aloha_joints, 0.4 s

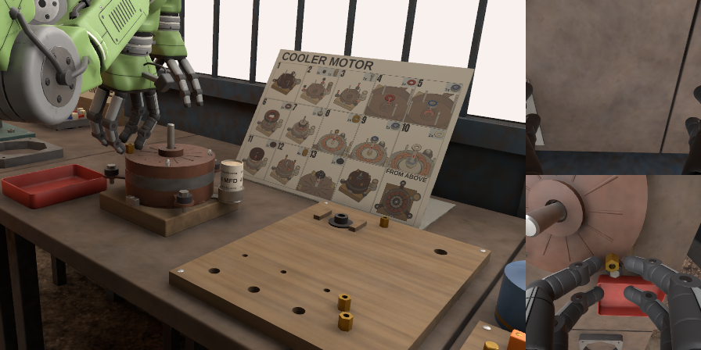R joints -46 -19 44 92 70 -148 -93, 301 85 102, -7 16 -98, -92 -39 0, 22, tips 18 -19 146, 18 19 147, -18 19 147, -18 -19 147. L joints 18 -13 70 52 126 140 36, 483 328 125, 0 0 -100, -31 95 0, 126, tips 19 86 139, 18 -86 139, -18 -86 139, -18 87 139. Torso joints 730. Base. Camera 40 -710 307, 54 78 -30, 83 -55 6
[0.312, -0.235, 1.228, 0.908, 2.200, 2.441, 0.636, 1.00, 0.019, 0.086, 0.139, 0.018, -0.086, 0.139, -0.018, -0.086, 0.139, -0.018, 0.087, 0.139, -0.796, -0.329, 0.773, 1.601, 1.229, -2.589, -1.614, 0.17, 0.018, -0.019, 0.146, 0.018, 0.019, 0.147, -0.018, 0.019, 0.147, -0.018, -0.019, 0.147, 0.730, 0.000, 0.000, 0.000]

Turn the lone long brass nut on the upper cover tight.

[0.312, -0.234, 1.227, 0.908, 2.200, 2.441, 0.636, 1.00, 0.019, 0.087, 0.139, 0.018, -0.087, 0.139, -0.018, -0.085, 0.140, -0.018, 0.087, 0.139, -0.797, -0.330, 0.771, 1.603, 1.226, -2.585, -1.613, 0.05, 0.018, -0.011, 0.146, 0.018, 0.011, 0.147, -0.018, 0.011, 0.147, -0.018, -0.011, 0.147, 0.730, 0.000, 0.000, 0.000]
